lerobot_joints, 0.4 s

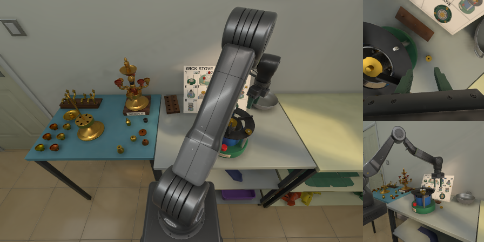R joints 31 52 64 0 64 -70, 550 -370 995, 0 0 -100, 63 -78 0, 46. Torso joints 535. Base. Head 0 48. Camera -89 -2 1575, 67 0 -75, 0 -100 0
{"j1.pos": 30.9, "j2.pos": 51.6, "j3.pos": 64.3, "j4.pos": -0.1, "j5.pos": 64.1, "j6.pos": -69.9, "grip.pos": 42, "t1.pos": 535.0, "forward.pos": 0.0, "left.pos": 0.0, "turn_left.pos": 0.0, "pan.pos": 0.1, "tilt.pos": 48.1}

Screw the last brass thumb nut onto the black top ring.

{"j1.pos": 31.9, "j2.pos": 53.9, "j3.pos": 61.2, "j4.pos": 0.1, "j5.pos": 64.9, "j6.pos": -88.7, "grip.pos": 42, "t1.pos": 535.0, "forward.pos": 0.0, "left.pos": -0.1, "turn_left.pos": 0.0, "pan.pos": 0.1, "tilt.pos": 48.1}
